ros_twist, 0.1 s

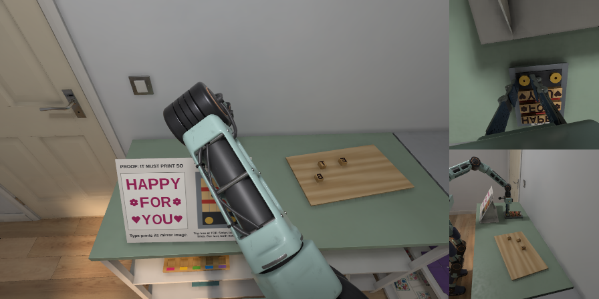R 612 130 856, 0 0 -100, -12 99 0, 32. Base. Camera 2 133 1566, 71 -2 -71, -3 -100 0

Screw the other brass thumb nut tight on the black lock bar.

twist: {linear: {x: 0.002, y: 0.001, z: 0.026}, angular: {x: 0.04, y: 0.00, z: 1.81}}
gripper: {position: 0.032}
cmd_vel: {linear: {x: 0.000, y: 0.000}, angular: {z: 0.00}}
